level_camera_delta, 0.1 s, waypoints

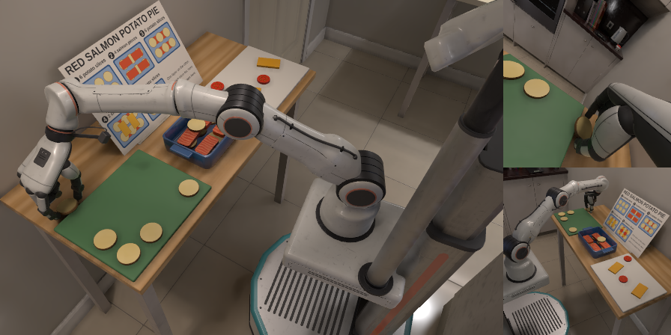R -465 880 581, -1 100 -1, -51 -1 -86, 32, tips 21 28 177, 21 102 178, 9 61 100, -14 57 90, -30 56 81. Base. Camera 909, 2 77 63, 100 -3 0

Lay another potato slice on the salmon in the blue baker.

R511457493500500500486t500504500i500496499m500501497r500501497l500501498 B500500500
